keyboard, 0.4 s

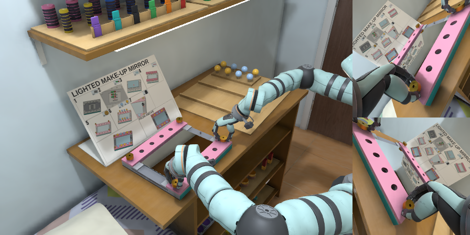R 145 705 891, 0 100 0, -93 0 36, 21, tips 12 23 104, 18 55 104, 3 57 105. L -35 704 672, 0 100 -1, 53 -1 -85, 21, tips 12 -24 104, 18 -58 105, 3 -56 105. Base. Camera 754, -3 56 83, 100 5 0

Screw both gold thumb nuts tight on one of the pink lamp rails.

R> a1 w1 e39 x15 thumb 2 3 -2 index 0 -1 0 L> a1 e40 x15 thumb 0 -3 -1 index 0 1 -1 middle -1 1 -1
